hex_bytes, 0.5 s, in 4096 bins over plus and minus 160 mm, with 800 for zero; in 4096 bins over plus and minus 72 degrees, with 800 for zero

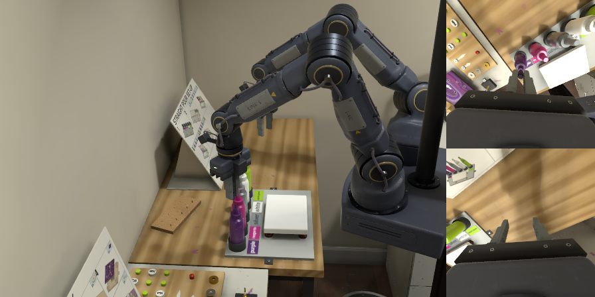R 106 809 1625, 0 100 0, 53 0 85, 52. L -17 759 1146, 0 100 0, 69 0 72, 11. Base. Camera 951, -3 48 88, 100 6 0

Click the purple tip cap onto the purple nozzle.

8047FF80280080080086D7C5806841800800800FF0800800800
